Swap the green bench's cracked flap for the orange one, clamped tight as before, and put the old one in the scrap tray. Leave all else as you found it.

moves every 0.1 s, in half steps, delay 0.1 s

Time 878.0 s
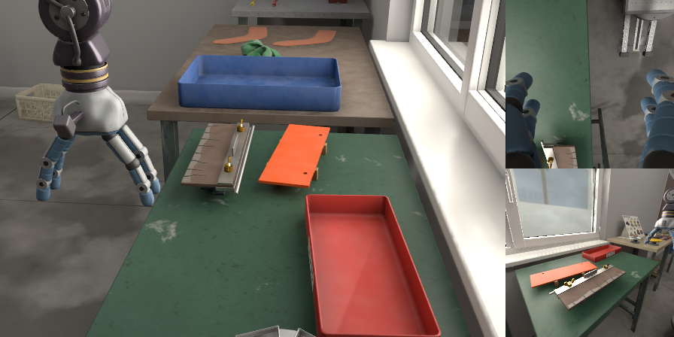C525 R444591431500600499400500509127t518426647i518574647m482574647r482426647e373467429

hold
B504500498
B513500491
B526500482
B539501474
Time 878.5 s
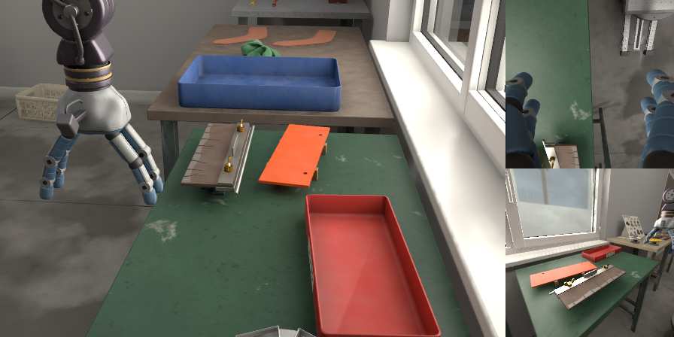C525 R446591432500600499401500511127t518426647i518574647m482574647r482426647e373467430

B550502467
B557502461
B562504458
B564507457
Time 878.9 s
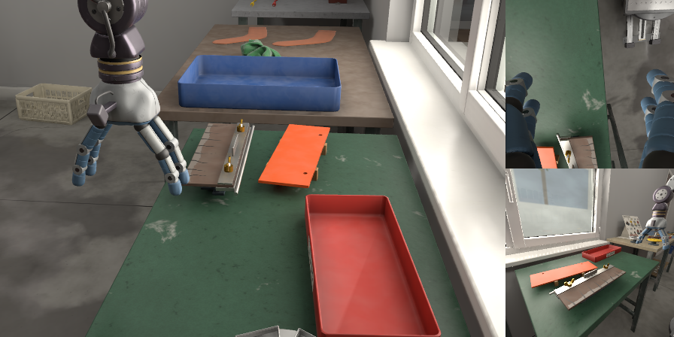C525 R455591442499600499402500521127t518426647i518574647m482574647r482426647e382467446

B563509458
B558510460
B550510465
B540509471
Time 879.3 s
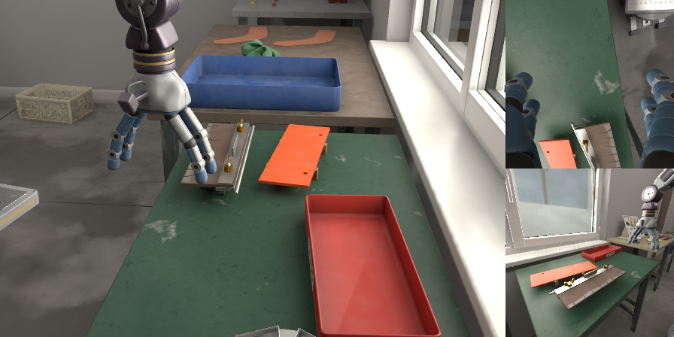C525 R464591453499600499406500533127t518426647i518574647m482574647r482426647e393467467

B529508479
B517505487
hold
hold
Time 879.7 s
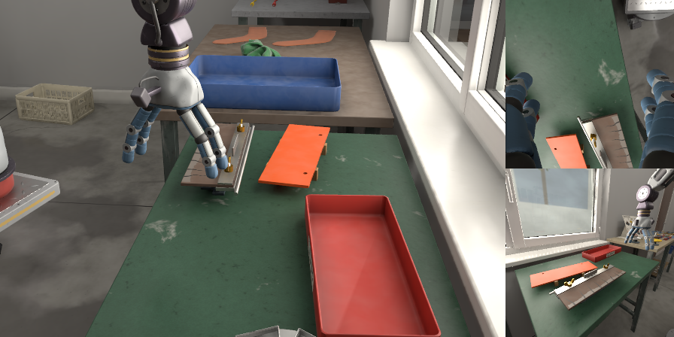C525 R468591458499600499408500538127t518426647i518574647m482574647r482426647e399467477

hold
hold
hold
R504500524500518500500t500503500i500498500m500498500r500502500
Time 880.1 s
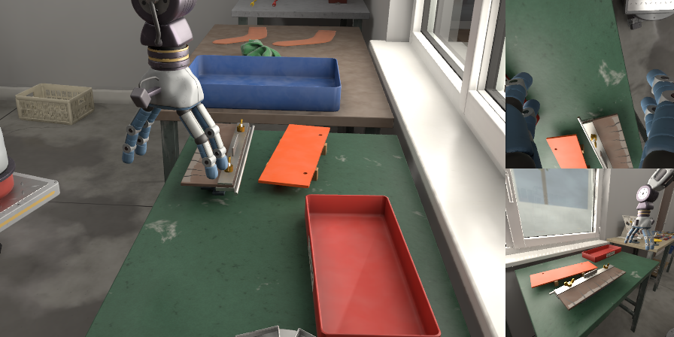C525 R468591457499600499407500538127t518426647i518574647m482574647r482426647e399467476

R508500552500538500500t500506500i500494500m500494500r500506500
R511500577500556500500t500509500i500491500m500491500r500509500
R515500592500568500500t500510500i500490500m500490500r500510500
R514500602503574500500t500509500i500490500m500490500r500510500
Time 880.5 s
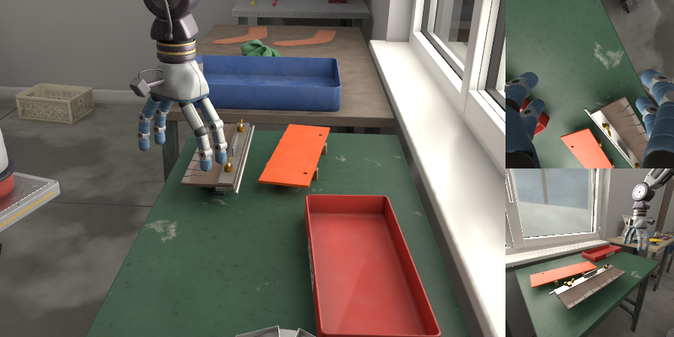C525 R470591469499600499424500564115t518434647i518565647m482565647r482435647e399467479

R515500605503578500500t500507500i500490500m500490500r500510500
R515500605503580500500t500505500i500496500m500496500r500504500
R518502605502578501500t500504500i500496500m500496500r500504500
R518502605503578500500t500503501i500487501m500487501r500513501
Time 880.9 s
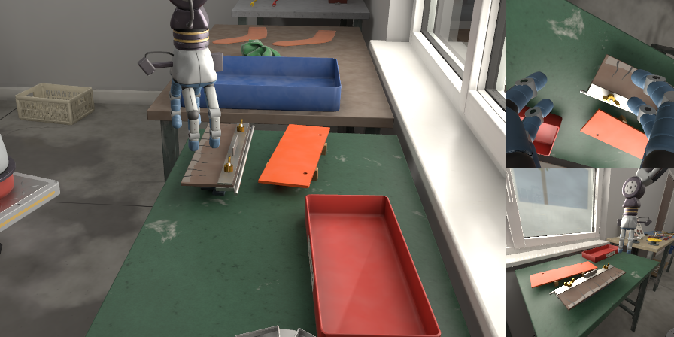C525 R473591492499600500470500596096t518444647i518556647m482556647r482444647e401467486

R515504605501578498500t500496500i500500499m500500499r500500499
R515504605501580498500t500499499i500502499m500502499r500498499
R516506603502580501500t500501499
R516508603502578501500
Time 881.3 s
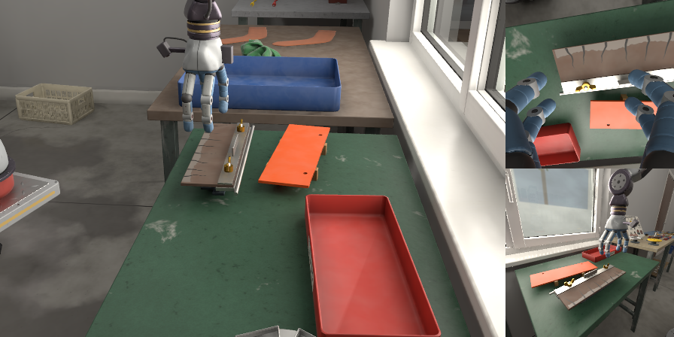C525 R477592514500600499527501596094t518444647i518553647m482553647r482447647e405469494

R516510603503578500500t500502500
R516512603501578498500t500501500
R516514603501578498500
R516518603503578500500
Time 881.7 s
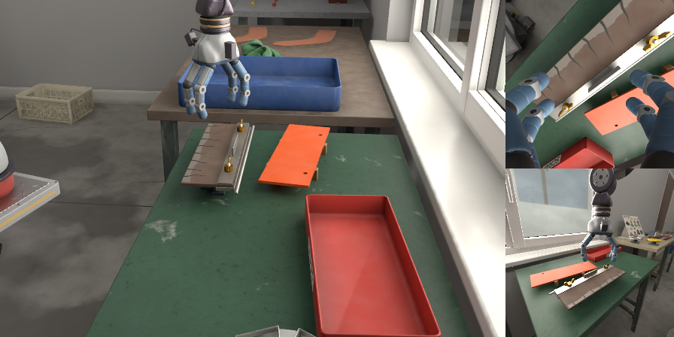C525 R480594536500600499575500566092t518446647i518554646m482554646r482446646e412473503

R516518601503578500500
R514524597502576501500
R513528588500570500500
R511530564500556500500
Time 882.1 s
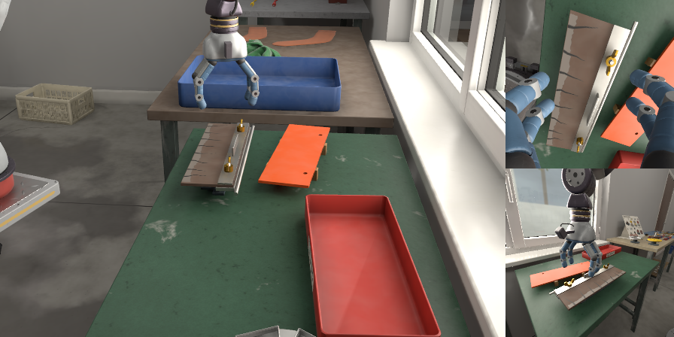C525 R484599557500600500599500516092t518446647i518554646m482554646r482446646e418480515

R505528539501540498500
R502518517503522500500
hold
hold
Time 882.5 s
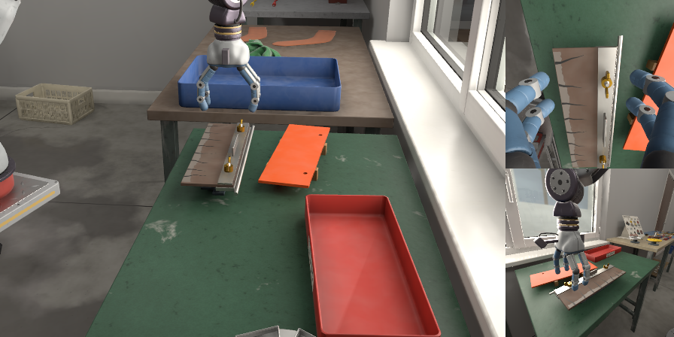C525 R485604565500600500600500491092t518446647i518554646m482554646r482446646e422485521

hold
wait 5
Rm500503502
Rm500511499
Rm500520495
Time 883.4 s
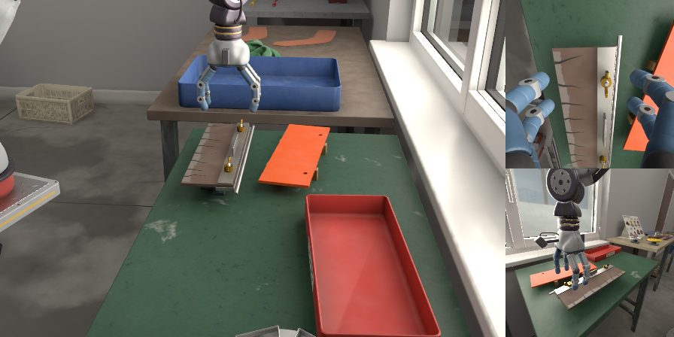C525 R485603564500600500600500491092t518446647i518554646m482557647r482446646e422485521

Rm500520494
Rm500519493
Rm500514494
Rm500511496
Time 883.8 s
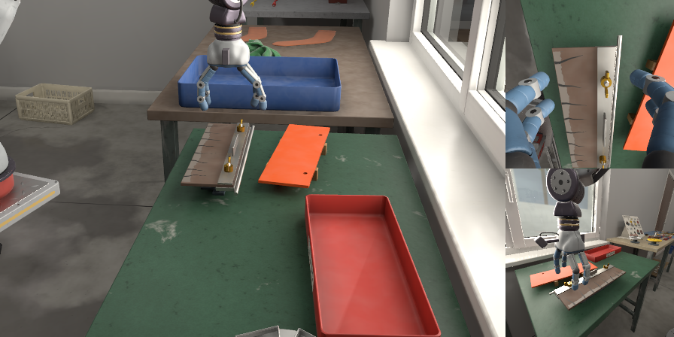C525 R485603564500600500600500491092t518446647i518554646m482580641r482446646e422485521

Rm500508497
Rm500507497
Rm500507497
Rm500506497
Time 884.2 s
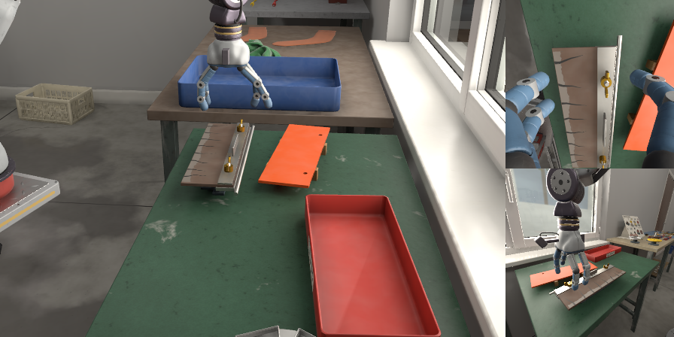C525 R485603564500600500600500491092t518446647i518554646m482591636r482446646e422485521

Rm500506496
R500502497m500506495
R493520479m500506496
R487538462
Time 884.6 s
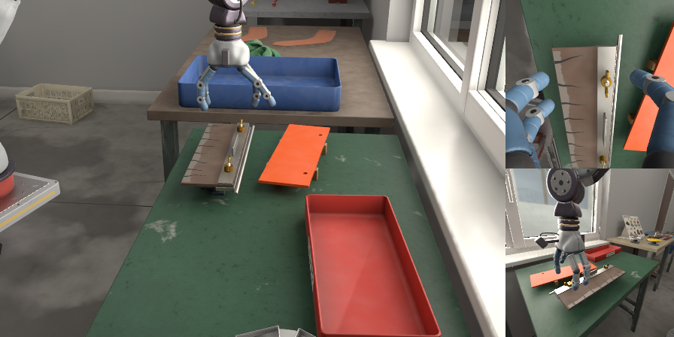C525 R485604564500600500600500491092t518446647i518554646m482599631r482446646e422485521

R487548465m500503498
R489548481
R486532515
R478512538498500499500
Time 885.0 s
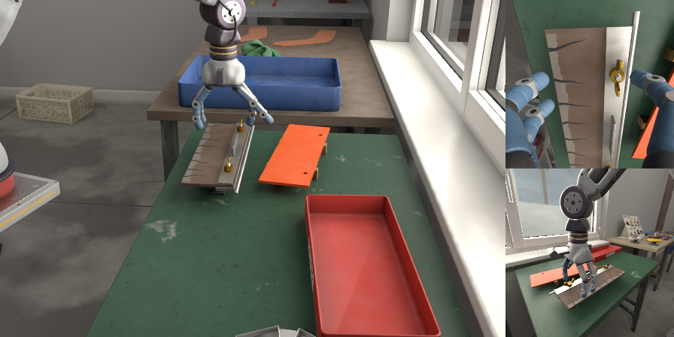C525 R482614558500600500600500491092t518446647i518554646m482603629r482446646e424485520

R460500529
R445498503
R453498469
R476500446
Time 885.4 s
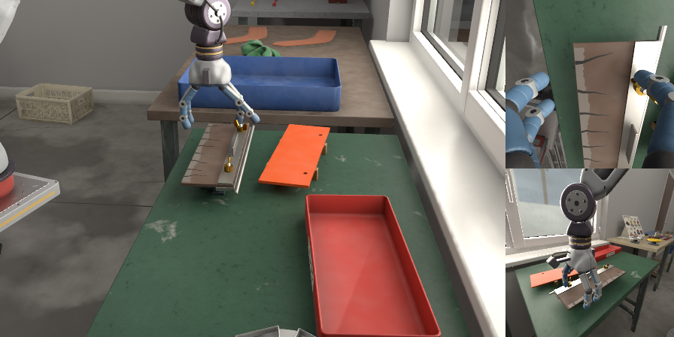C525 R473614562501600500600499491097t518446647i518558646m482603629r482446646e421484523

R513500441
R541500456
R557500488
R556500523
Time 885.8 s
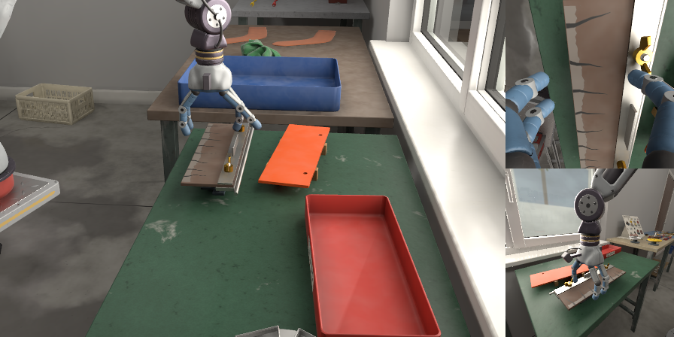C525 R477614552500600500600500491090t518446647i518551647m482603629r482446646e421482518

R529500550
R498500562
R465498549
R446500521
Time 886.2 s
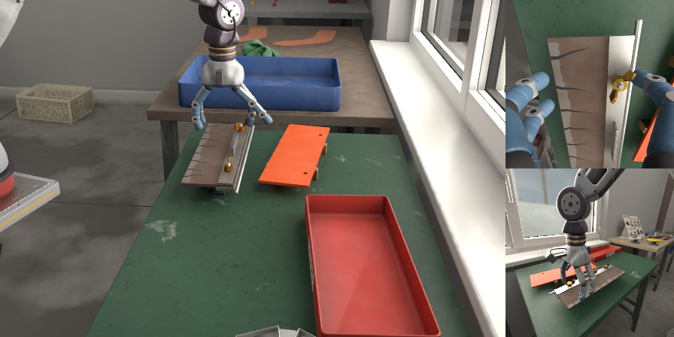C525 R481614562500600500600500491094t518446647i518556646m482603629r482446646e425486522

R444498484
R459500455
R493498441
R527500445
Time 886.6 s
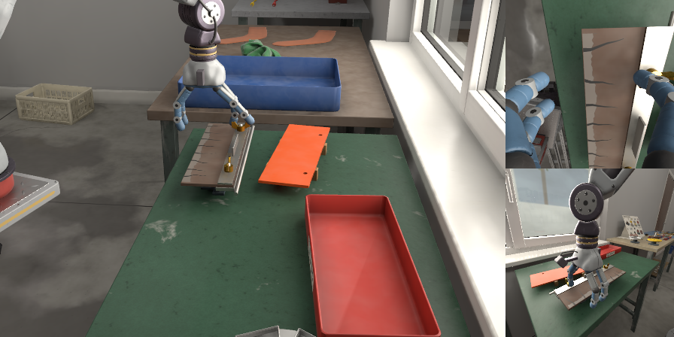C525 R471614558501600500600499491095t518446647i518556646m482603629r482446646e419482521

R552500472
R560500504
R545502537
R519500558
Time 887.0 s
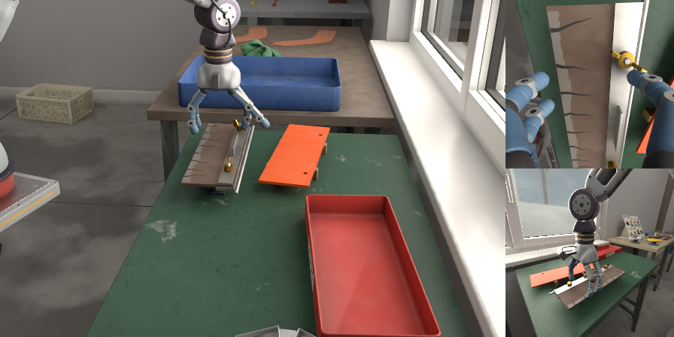C525 R481613554500600500600500491089t518446647i518551647m482603629r482446646e423484518

R482500557
R452500539
R441498505
R448500472
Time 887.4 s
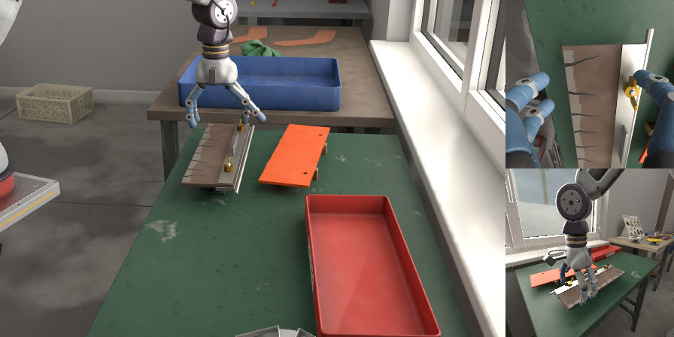C525 R476613563501600500600499491096t518446647i518558646m482603629r482446646e423486523

R476500446
R507500439
R540498455
R558500484
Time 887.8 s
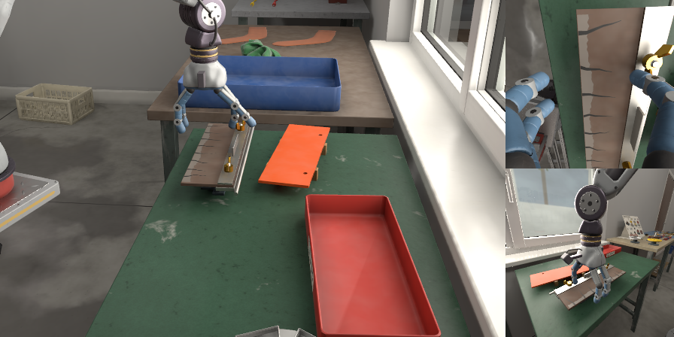C525 R473613553501600500600499491091t518446647i518553646m482603629r482446646e419481519

R554502522
R535500550
R500500558
R468498551
